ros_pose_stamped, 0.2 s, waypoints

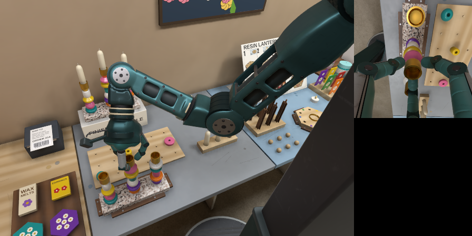R 120 410 197, 0 0 -100, 100 -10 1, 32, tips 0 -24 153, 21 12 152, -22 12 152. Base. Camera -283 315 730, 73 -7 -68, -7 -100 3
pose: {position: {x: 0.1203, y: 0.4103, z: 0.1966}, orientation: {x: 0.741, y: 0.671, z: 0.001, w: 0.002}}
gripper: {position: 0.0325}
thumb: {thumb_x: 0.0000, thumb_y: -0.0242, thumb_z: 0.1528}
index: {index_x: 0.0213, index_y: 0.0123, index_z: 0.1523}
middle: {middle_x: -0.0215, middle_y: 0.0124, middle_z: 0.1523}
base: {forward: 0.0000, left: 0.0000, turn_left: 0.000}

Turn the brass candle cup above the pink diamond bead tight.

pose: {position: {x: 0.1205, y: 0.4105, z: 0.1967}, orientation: {x: 0.750, y: 0.662, z: 0.001, w: 0.002}}
gripper: {position: 0.0262}
thumb: {thumb_x: 0.0000, thumb_y: -0.0192, thumb_z: 0.1528}
index: {index_x: 0.0183, index_y: 0.0108, index_z: 0.1523}
middle: {middle_x: -0.0180, middle_y: 0.0104, middle_z: 0.1523}
